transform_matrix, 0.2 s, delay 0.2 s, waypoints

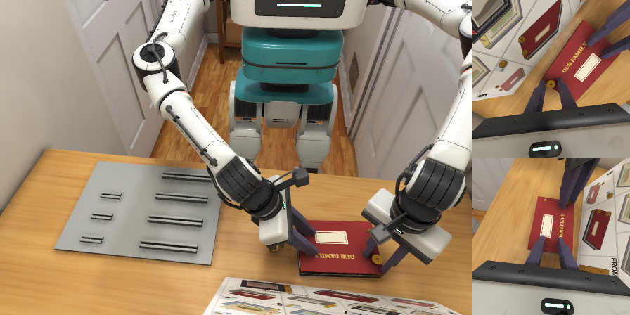R 576 44 43, -2 58 -82, 100 4 0, 34. L 605 181 42, 0 0 -100, -69 -72 0, 32. Base. Camera 902 -75 686, -65 -7 -76, -8 100 -2
right matrix: -0.036 0.999 -0.022 0.576 0.815 0.041 0.579 0.044 0.579 0.003 -0.815 0.043; gripper: 0.034
left matrix: 0.719 -0.695 0.001 0.605 -0.695 -0.719 -0.002 0.181 0.002 0.001 -1.000 0.042; gripper: 0.032
base: 0.000 0.000 0.000

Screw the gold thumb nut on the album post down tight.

right matrix: -0.036 0.999 -0.022 0.576 0.817 0.042 0.575 0.044 0.576 0.003 -0.818 0.042
left matrix: 0.717 -0.697 0.000 0.605 -0.697 -0.717 -0.002 0.182 0.002 0.001 -1.000 0.042; gripper: 0.012
